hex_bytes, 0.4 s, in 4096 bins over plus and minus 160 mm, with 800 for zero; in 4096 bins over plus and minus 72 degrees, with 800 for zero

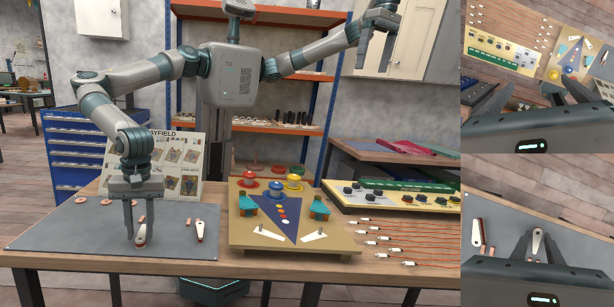R -216 414 533, 0 100 1, -98 0 -21, 38. L 481 -82 838, 0 100 0, -87 0 -49, 128. Base. Camera 452, 2 30 95, 100 -7 0

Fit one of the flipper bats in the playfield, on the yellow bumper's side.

8067FE8A1800800800B3B800800800800800800000800800800
